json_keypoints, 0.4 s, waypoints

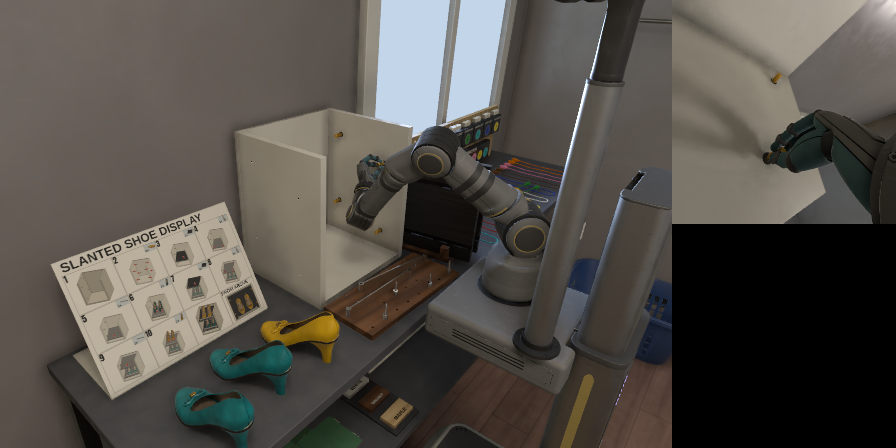R 528 -100 297, -1 -100 2, 71 1 71, 1, tips 14 33 105, 20 45 105, 4 49 105. Base. Camera -231 986 773, 58 -68 -45, -76 -65 2
{"arm": {"points": [529.2, 19.9, 294.5, 520.4, -100.1, 289.6, 535.1, -100.0, 304.3], "thumb": [13.6, 33.4, 104.6], "index": [20.4, 44.9, 104.8], "middle": [3.7, 48.7, 105.0]}, "base": [0.0, 0.0, 0.000]}

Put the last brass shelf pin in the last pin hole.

{"arm": {"points": [528.4, 11.6, 294.4, 519.5, -108.4, 289.7, 533.6, -108.3, 303.8], "thumb": [13.8, 46.6, 99.7], "index": [19.2, 41.9, 103.9], "middle": [4.6, 39.6, 100.5]}, "base": [0.0, 0.1, 0.000]}
